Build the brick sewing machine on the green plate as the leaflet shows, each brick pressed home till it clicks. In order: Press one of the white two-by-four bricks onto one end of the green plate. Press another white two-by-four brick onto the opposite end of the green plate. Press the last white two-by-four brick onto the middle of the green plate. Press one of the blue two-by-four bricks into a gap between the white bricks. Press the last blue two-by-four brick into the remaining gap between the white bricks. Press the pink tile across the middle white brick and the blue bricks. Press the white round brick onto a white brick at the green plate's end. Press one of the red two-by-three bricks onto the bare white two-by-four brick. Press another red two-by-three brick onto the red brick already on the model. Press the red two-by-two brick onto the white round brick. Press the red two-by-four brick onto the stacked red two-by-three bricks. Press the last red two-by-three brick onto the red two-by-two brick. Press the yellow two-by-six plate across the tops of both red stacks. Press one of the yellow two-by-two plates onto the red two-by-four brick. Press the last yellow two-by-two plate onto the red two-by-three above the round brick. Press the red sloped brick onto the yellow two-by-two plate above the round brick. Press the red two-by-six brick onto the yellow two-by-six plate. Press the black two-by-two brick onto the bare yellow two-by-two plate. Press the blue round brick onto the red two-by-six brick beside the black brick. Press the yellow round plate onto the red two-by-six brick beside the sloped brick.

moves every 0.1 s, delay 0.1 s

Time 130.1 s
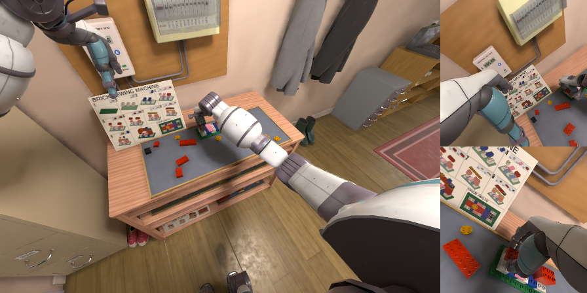C551 R473667420500600500460501592030t521532653i534582654m510582654e568631320 L418566364500600499532499405119t522514652i530370654m506370654e355570270

R498479496t500494500i500506500m500506500e503493506
R492479481500498500500t500493500i500507500m500507500
R485487464500496500500t500496500
R481497454499494500500
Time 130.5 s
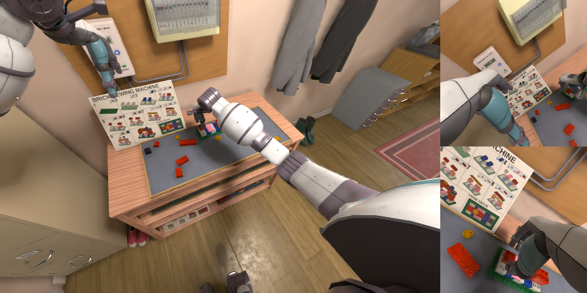C552 R470659415500600500459500591042t521526653i534588654m510589654e569631320 L418567364500600499532499405119t522514652i530370654m506370654e355570270

R480501453499493500500i500501501
R480506452499493500500m499500501
R480508452499494500500
R480509453499494500500
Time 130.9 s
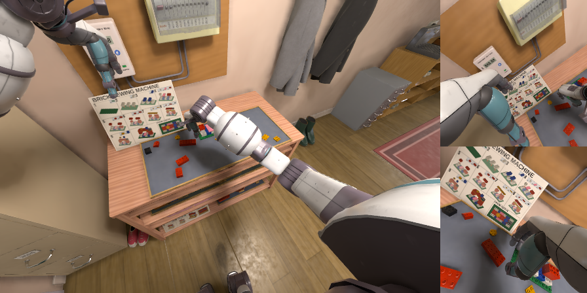C552 R462660395500600500450500587043t521526653i534590655m509590654e570636313 L418567364500600499532499405119t522514652i530370654m506370654e355570270

R480510453500493500500
R481513454500493500500e501511486
R483515458499494500500
R487518470499496501500
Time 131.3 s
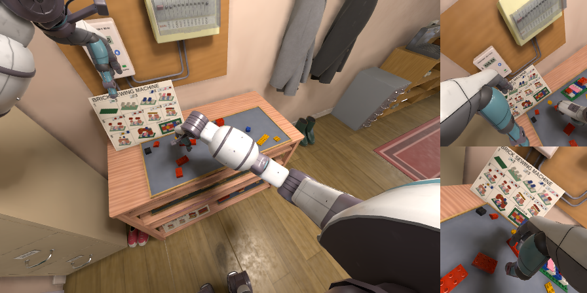C551 R453664375500600501442500582043t521526653i534590655m509590655e570641307 L418567364500600499532499405119t522514652i530370654m506370654e355570270

R492519483499497501500
R497513493
hold
hold
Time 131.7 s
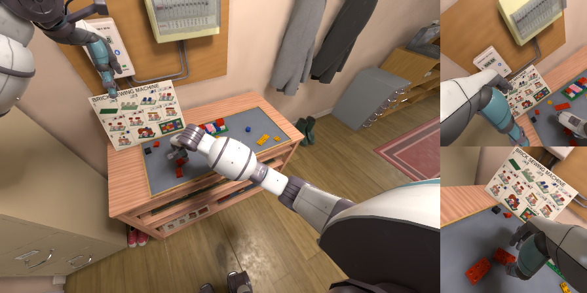C552 R450670368499600500439500579043t521526653i534590655m509590655e570643304 L418566364500600499532499405119t522514652i530370654m506370654e355570270

hold
R500507501
R500513502500501500500
R500516501
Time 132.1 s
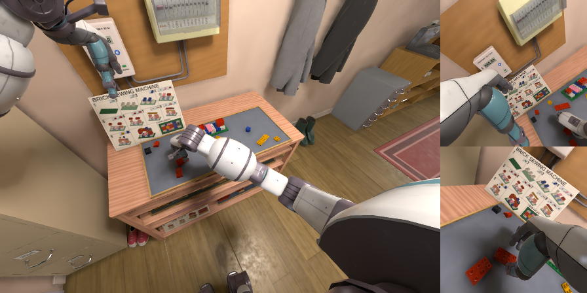C552 R450673369499600500440500580043t521526653i534590655m509590655e570644303 L418567364500600499532499405119t522514652i530370654m506370654e355570270

R500515500t500501501i500497500m500498500
R500511500t500502500m500498499
R500508500t501511498i499494498m500494498
Rt500501500i500499500m500499500
